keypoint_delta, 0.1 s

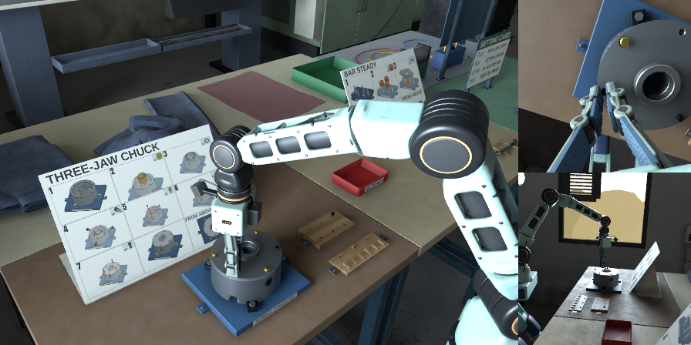R -34 680 678, 0 100 -1, 24 1 97, 8. Camera 805, 1 55 83, 100 -3 0

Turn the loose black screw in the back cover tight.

R500500500497500490502500510
